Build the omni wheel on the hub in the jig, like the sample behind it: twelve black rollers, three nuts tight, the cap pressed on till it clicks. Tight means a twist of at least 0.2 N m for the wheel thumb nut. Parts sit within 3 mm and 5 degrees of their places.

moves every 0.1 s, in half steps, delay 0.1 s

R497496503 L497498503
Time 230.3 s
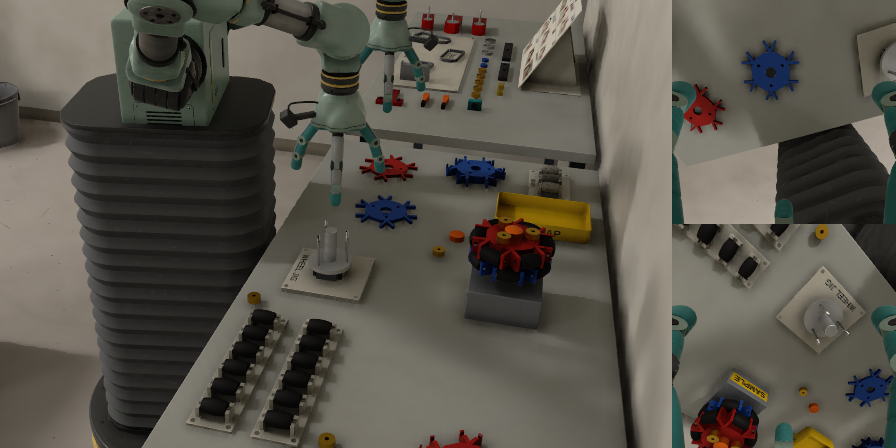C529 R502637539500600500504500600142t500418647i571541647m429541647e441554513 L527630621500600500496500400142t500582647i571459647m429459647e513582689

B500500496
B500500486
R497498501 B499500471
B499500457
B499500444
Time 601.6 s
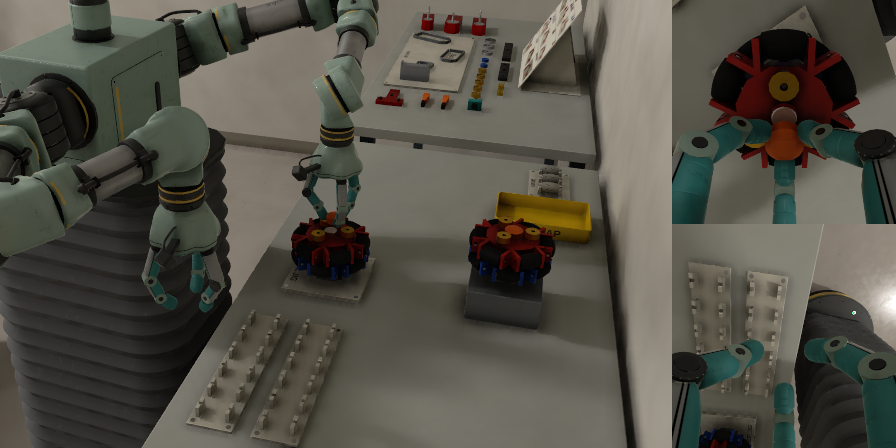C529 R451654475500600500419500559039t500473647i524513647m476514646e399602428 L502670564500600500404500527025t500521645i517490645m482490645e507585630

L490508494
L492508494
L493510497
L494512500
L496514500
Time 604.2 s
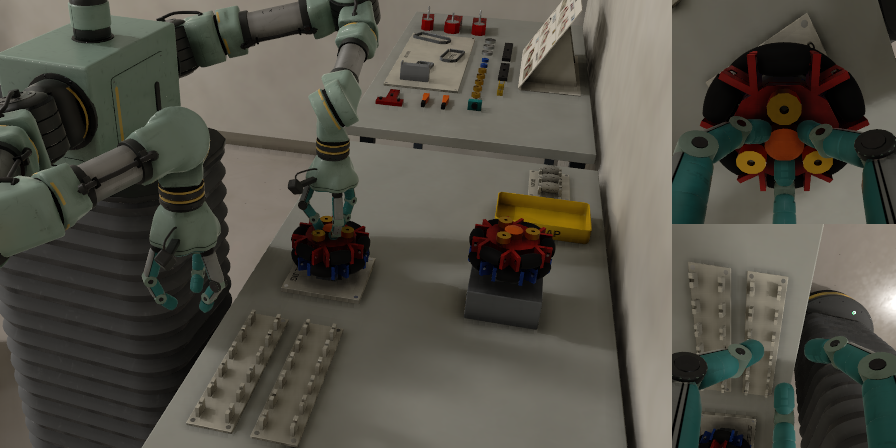C529 R451654475500600500419500559039t500473647i524513647m476514646e399602428 L500676563500600500404500527025t500520645i518490645m482490645e508588627

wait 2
L497494501t500489495i487508494m514509493
L497496501t500501500i499500500m501500500
Lt500501500i501499500m499499500
Lt500502500i502499500m498499500
Lt500503499i503499499m498499499
L498498504t500508500i508496500m493496500
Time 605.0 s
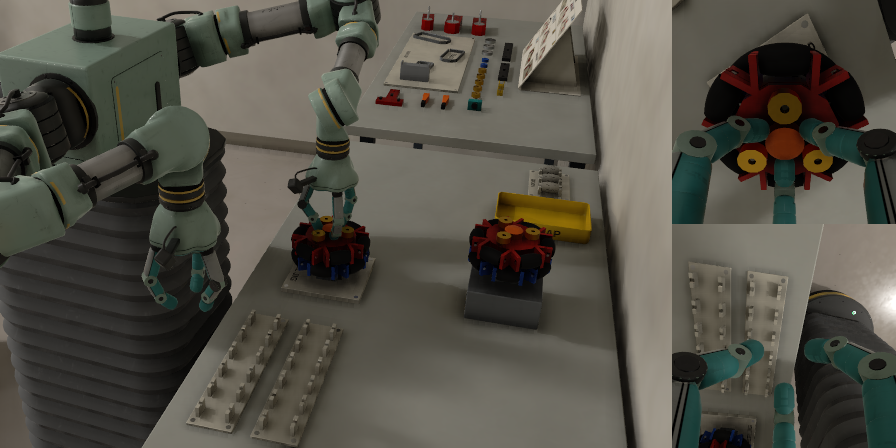C529 R451654475500600500419500559039t500473647i524513647m476514646e399602428 L500675562500600499404500527030t500523646i519489646m479489646e508588627

L498492504t500517501i515491501m485491500
L498486506t500523501i521488501m480488500
L498474514500498500500t500527501i524486501m477486501
L497466529500494500500t500520500i519489500m482489500
L495454554500490500500
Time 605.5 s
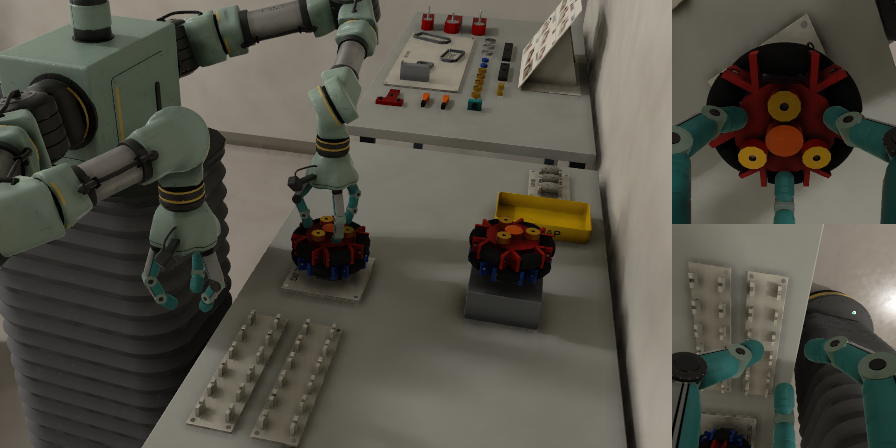C529 R451654475500600500419500559039t500473647i524513647m476514646e399602428 L500674563500600500404500527078t500548647i540477647m460477647e508587627

L493448579500484500500
L489444613500478500500
L489446641500472500500t500501500
L486448663500466500500
L484452678500464500500
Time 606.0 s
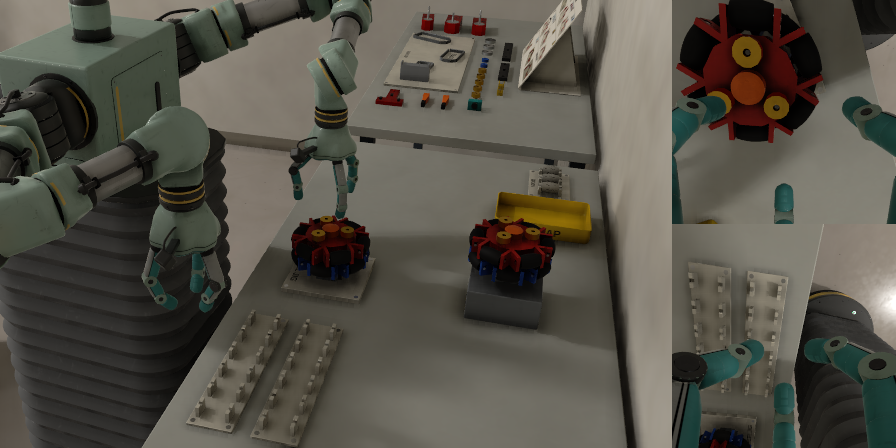C529 R451654475500600500419500559039t500473647i524513647m476514646e399602428 L499665578500600499401500516102t500559646i551471647m449471646e503582644

L483454679502462501500
L484458673502464501500
L486462652502468501500
L487468629502474501500e408544622
L490476596502480501500
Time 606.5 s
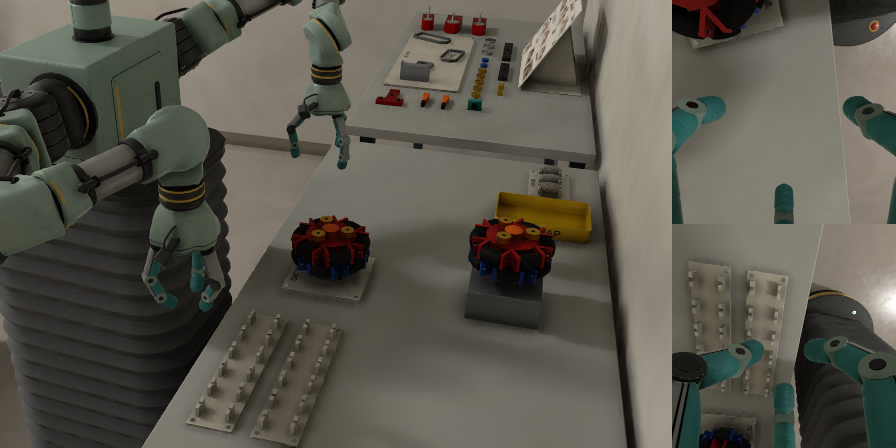C529 R451654475500600500419500559039t500473647i524513647m476514646e399602428 L497657610500600499400500493103t500560646i551471647m449470646e486583678

L493484569502486501500
L496490540
L498494521
hold
hold
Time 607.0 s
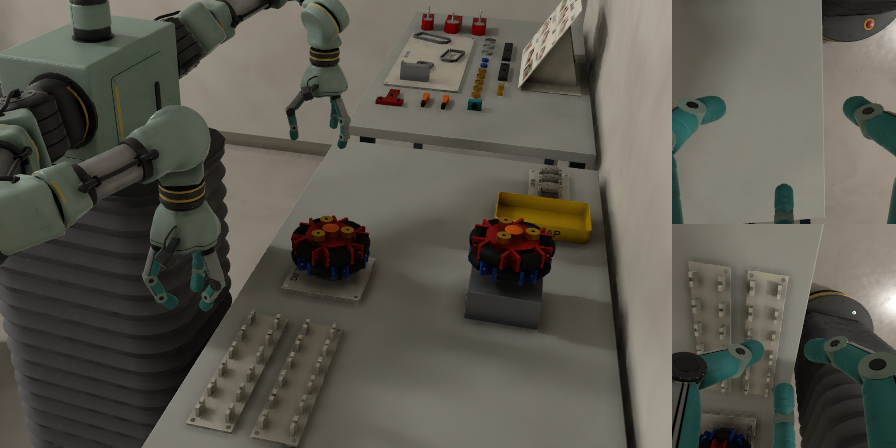C529 R451654475500600500419500559039t500473647i524513647m476514646e399602428 L496654623500600499401500484103t500560646i551471647m449470646e475589691

hold
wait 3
L496496498
hold
hold
hold
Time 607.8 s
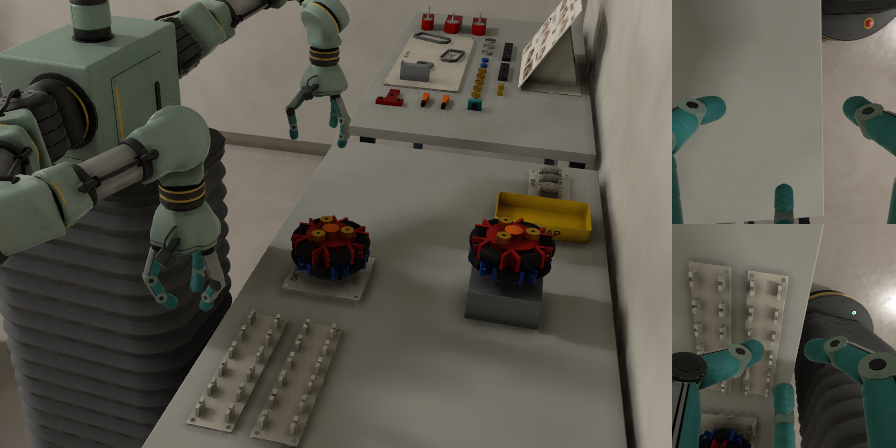C529 R451654475500600500419500559039t500473647i524513647m476514646e399602428 L495654623500600500401500484103t500560646i551471647m449470646e475589691

hold
hold
hold
hold
hold
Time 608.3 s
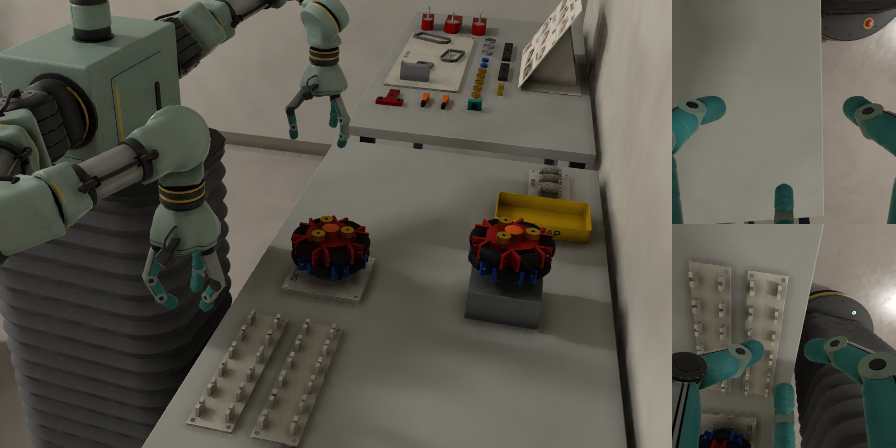C529 R451654475500600500419500559039t500473647i524513647m476514646e399602428 L495653623500600500401500484103t500560646i551471647m449470646e475589690

hold
hold
hold
hold
hold
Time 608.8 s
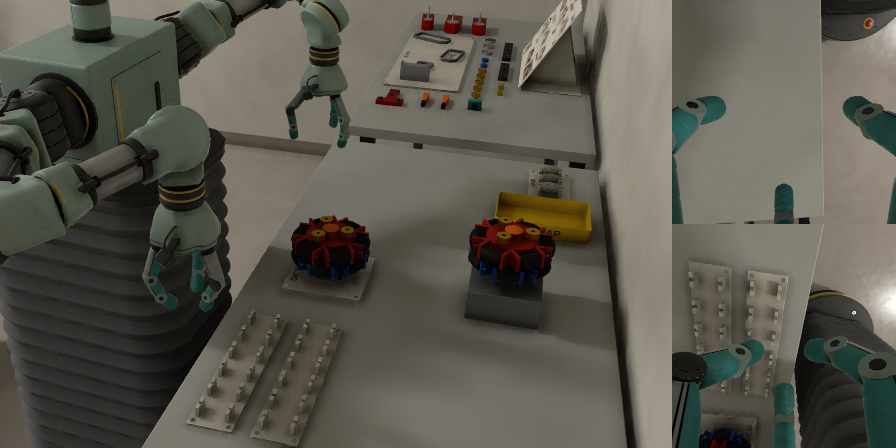C529 R451654475500600500419500559039t500473647i524513647m476514646e399602428 L495653623500600500401500484103t500560646i551471647m449470646e475589690

done
